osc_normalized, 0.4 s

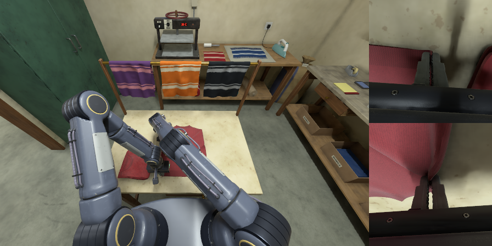R 625 128 818, 34 -12 -93, 1 99 -12, 5. L 333 129 816, 0 -5 -100, 1 100 -5, 3. Base. Head 0 50. Camera 51 2 1600, 64 0 -77, 0 -100 0

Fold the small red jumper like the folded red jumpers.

[-0.003, -0.019, 0.076, 0.183, -0.010, -0.006, 0.87, 0.000, -0.020, 0.068, 0.181, -0.011, 0.000, 0.91, 0.000, 0.000, 0.000, 0.000, 0.000]
